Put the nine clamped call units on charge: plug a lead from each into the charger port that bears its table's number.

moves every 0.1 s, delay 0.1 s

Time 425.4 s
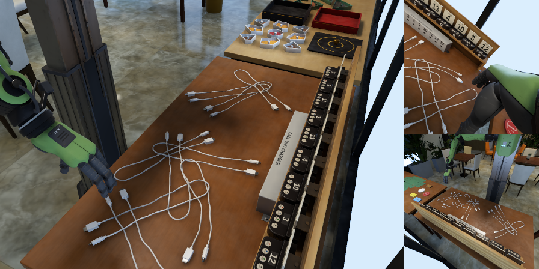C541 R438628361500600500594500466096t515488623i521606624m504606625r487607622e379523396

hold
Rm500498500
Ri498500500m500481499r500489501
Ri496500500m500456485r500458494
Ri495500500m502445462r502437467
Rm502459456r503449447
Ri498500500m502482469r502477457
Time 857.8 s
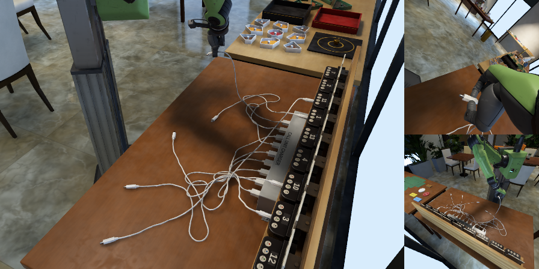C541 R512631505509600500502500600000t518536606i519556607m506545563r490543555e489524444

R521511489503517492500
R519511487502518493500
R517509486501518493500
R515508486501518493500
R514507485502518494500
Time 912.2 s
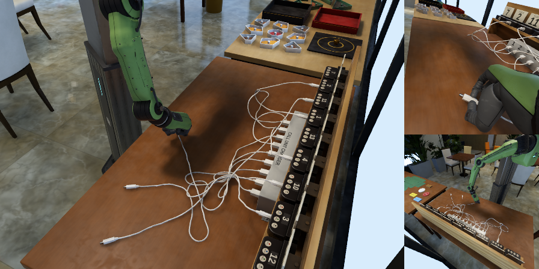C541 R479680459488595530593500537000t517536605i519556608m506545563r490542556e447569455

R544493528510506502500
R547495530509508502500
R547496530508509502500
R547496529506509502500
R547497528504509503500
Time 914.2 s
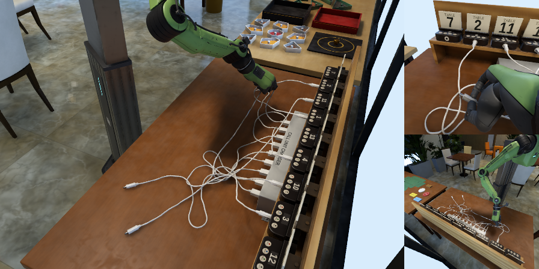C541 R560665507521588543582508444000t518536606i519556608m506545563r490543556e475584464

R521491512502519501500
R519492511502519502500
R518492511503519502500
R518492510503519503500
R518492509503520503500
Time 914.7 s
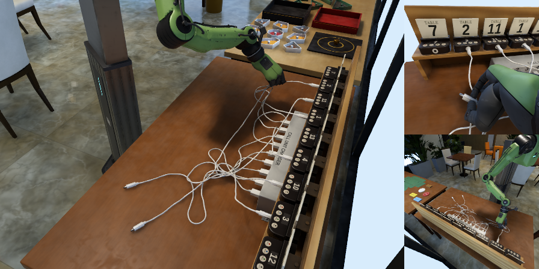C541 R571660512533587537558513419000t517536606i519556608m506545563r490543556e479595475

R517493509503519504500
R516494509503519504500
R516494508503519505500
R516494507503519505500
R516494507503518505500
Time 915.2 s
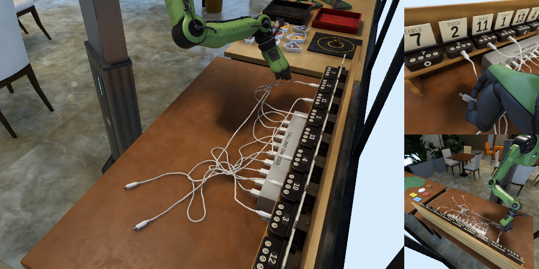C541 R579658516538587531529520406000t517536606i519556608m506545563r490543556e489602489

R516494507503518506500
R516494507502518506500
R516495507503518507500
R517495506502518507500
R519495505502519507500
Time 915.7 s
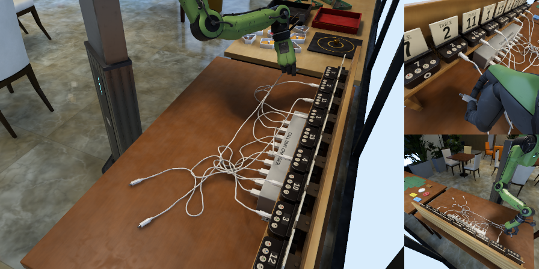C541 R588655520537590522491527404000t517536606i519556608m506545563r490543556e503603504

R521495503503519506500
R522496502503518505500
R522498500503515504500
R521499498503512503500
R520503495503507500500
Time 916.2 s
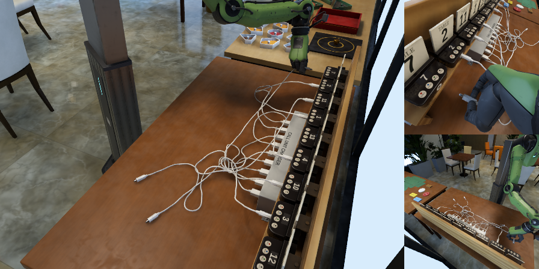C541 R599654521534593516460529413000t517536606i519556608m506545563r490543556e520595519

R517506493502502498500
R509505494
R503501497
hold
hold
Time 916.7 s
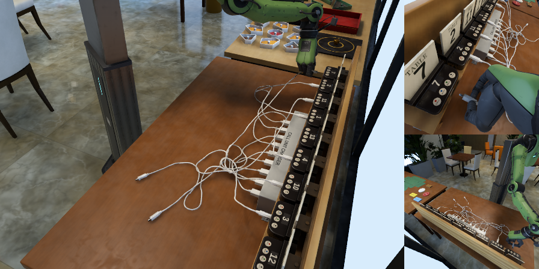C541 R605655519535592517457532416000t517536606i519556608m506545563r490543556e527588522

hold
hold
R504500499501499501500
R508500497501498502500
R509499497501499501500
R506500497501500500500
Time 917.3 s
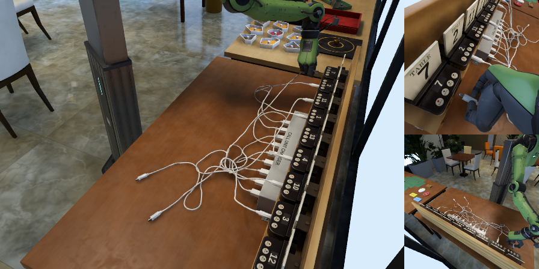C541 R607655518534592518458532415000t517536606i519556608m506545563r490543556e530586523

R505500498
R504499498501500500500
R505499498
R505499498501500499500
R504500498
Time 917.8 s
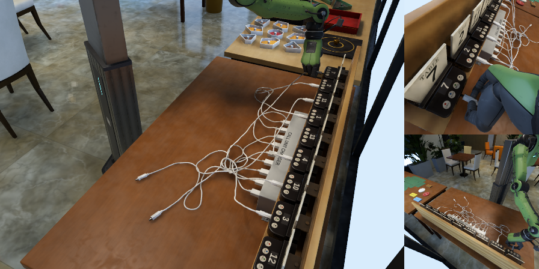C541 R609655517533592520458534416000t517536606i519556608m506545563r490543556e533582525

hold
hold
hold
R504498498
R505498498
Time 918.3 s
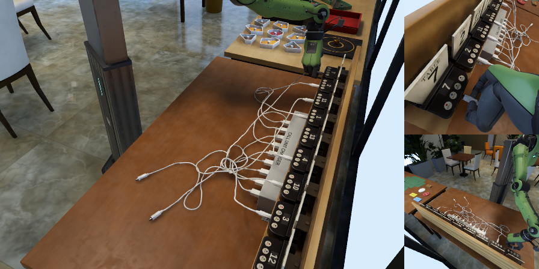C541 R610656517534592520458534416000t516536606i519556608m506545563r490543556e533582525

R507498498501500499500
R508498498
R509498497501499499500
R510498497501499499500
hold
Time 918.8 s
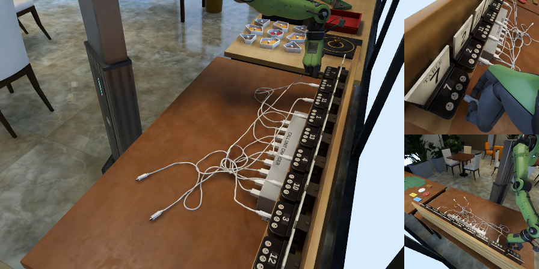C541 R610655517534592521458535416000t516536605i519556608m506545563r490543556e535579525

hold
hold
hold
R505498500t503509495i502489494
R503498501t501500500i500499500
Rt500498500i500501500
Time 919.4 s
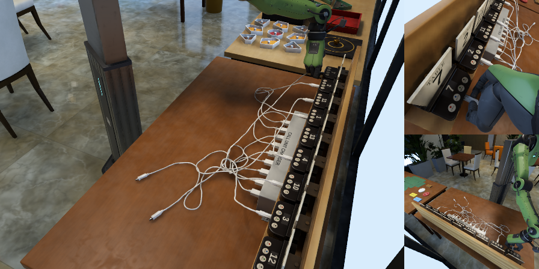C541 R611655516535591522459536416000t516536605i518556608m506545563r490543556e536578526

R503499501500500500500t500497500i500502500
R502498502t500496500i500502499
R500496502t500496500i499505499m500499503r500499502
R498490503499500501500t501498501i500504499m500500506r500499505
R495484502498501503500i500502498m500500506r500499506
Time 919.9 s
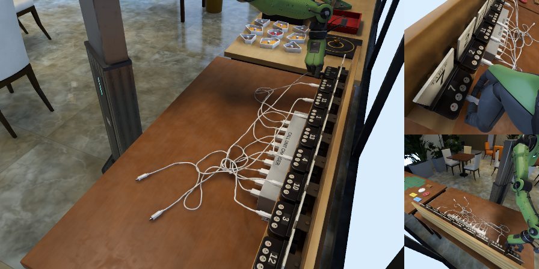C541 R612654517535591521459536416006t516532605i518562609m506544564r490543556e535579525

R491479503498502505500t501500501m500500506r500499505
R486478503497504507500i500499500m500499505r500499505
R480482501497508509500m500499504r500499504
R476489496496511510500t501500500m500500502
R473496491495512510500m500500501
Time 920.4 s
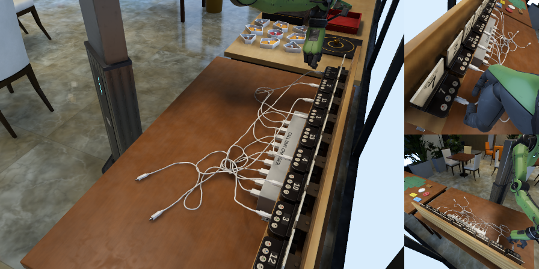C541 R606645518527595515450527418007t517531606i518564608m506543573r490541565e533582524

R472501486494513510500r500500501
R472504484494512510500m500500501
R474504486494511508500
R483503491496507505500
hold
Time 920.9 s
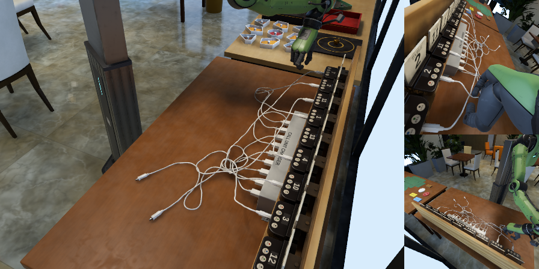C541 R592645511513599501430510429007t518531606i518563608m506543574r490540566e532583521

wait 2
R499500500
hold
B494500493
B483500479
B469501463
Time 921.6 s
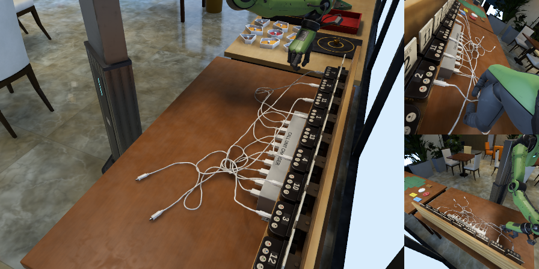C541 R590646509511599499428507431007t518531606i518563608m506543574r490540566e531584520

R496498496 B458502450
R496498495 B449503440
B443503432
R500499501500500500500 B439504427
B437504425
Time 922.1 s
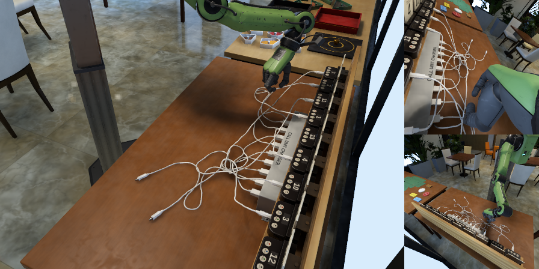C541 R557646468510599498416507446007t518531606i518563608m506543574r490540566e502584492

R499499500 B439504427
B444503433
B451503441
B460502453
R503500503 B472501467
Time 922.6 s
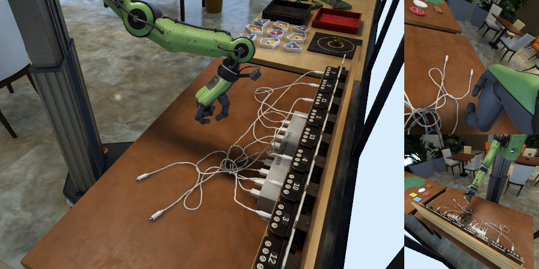C541 R502645426510599495405508468007t518531606i518563608m506543574r490540566e456583463

B485501482
R503501502 B498500492
R503502502 B510500491
B522500481
R501501500 B533500469
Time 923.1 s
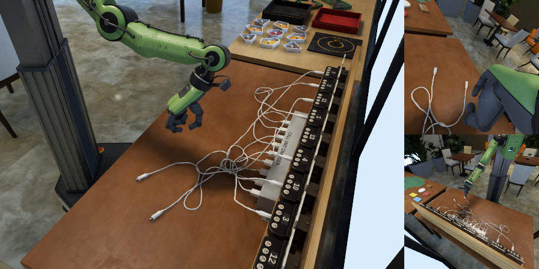C541 R489645418509599495403508475007t518531606i518563608m506543574r490540566e444584457

B543499459
R501501498 B552498451
B560497446
B565497442
B568496440
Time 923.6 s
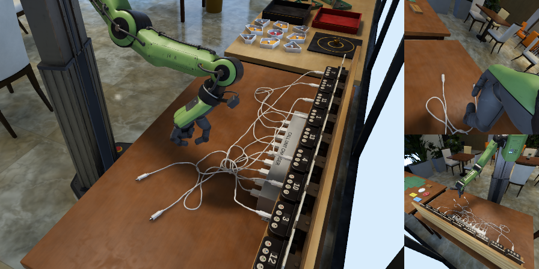C541 R493645402508599493401507489007t518531606i518563608m506543574r490540566e454584447

B569496438
B569496440
B566496442
B562497446
B555497453
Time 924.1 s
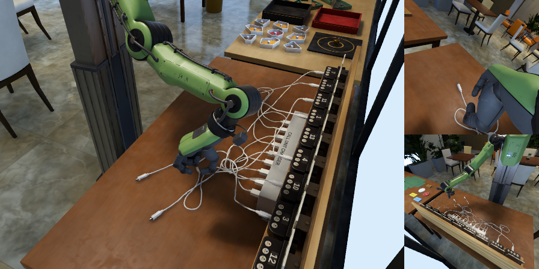C541 R496645375506599492401507511007t518531606i518563608m506543574r490540566e468584428

B547498460
B537498468
B526499478
B515499488
R500498502
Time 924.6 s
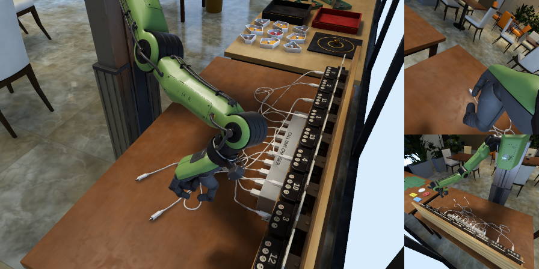C541 R495646358505599491403507525007t518531606i518563608m506543574r490540566e474584415

hold
hold
hold
hold
R492510508500501503500 B500500500
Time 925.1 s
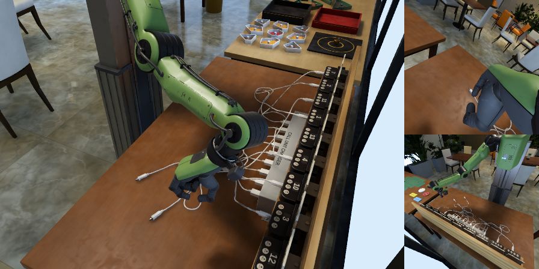C541 R495645358505599491404508525007t518531606i518563608m506543574r490540566e475584414

R481519519500502506500
R474527526499502508500
R471529528498502507500
R470532529497502507500
R470531529497501506500
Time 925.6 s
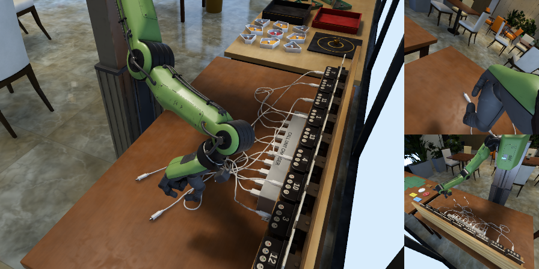C541 R485655367495599489404498528007t518531606i518563608m506543574r490540566e467593420

R474530526496500503500
R479528522496499501500
R487525513497499499500
R495521505498499498500
R500513501
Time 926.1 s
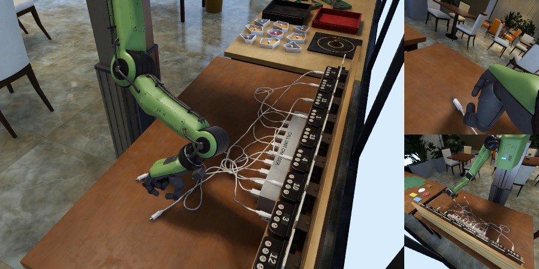C541 R473669379490598483404495528007t518531606i518563608m506543574r490540566e454603430

hold
hold
hold
hold
hold
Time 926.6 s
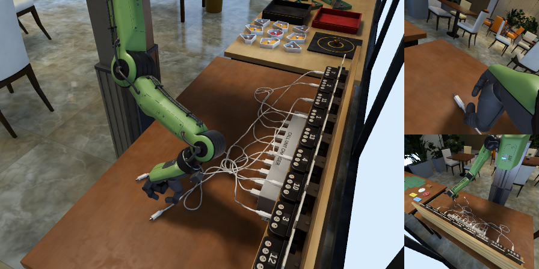C541 R473674379492598482404497528007t518531606i518563608m506543574r490540566e454603431

R498504498501504502500t500497500i500502500
R496507495502508503500
R496508494502509503500t500497500
R496508495501509503500
R496508496500509502500
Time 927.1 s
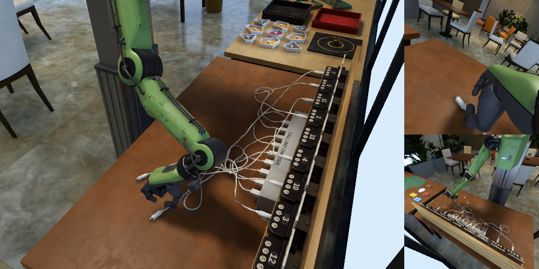C541 R472676378488598485406494534010t518529606i518565608m506543574r490540566e461600428

R496508497500508501500
R497508497499506500500
R497509497498506499500
R498510498497506497500
R499510499497505496500
